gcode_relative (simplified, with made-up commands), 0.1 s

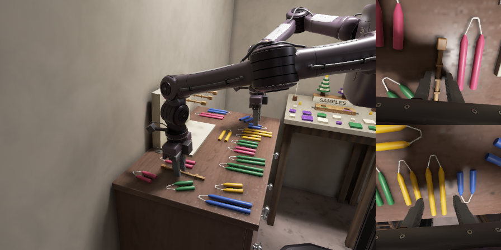R 412 -168 63, -12 0 -99, 1 -100 0, 53. L 591 264 15, -5 -10 -99, -8 -99 10, 25. Base. Camera 301 953 501, 33 -86 -40, -93 -37 3

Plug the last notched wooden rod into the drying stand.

T2 G91 G1 X0.0 Y0.0 Z0.0 A0.0 B0.0 C0.0 S0.0
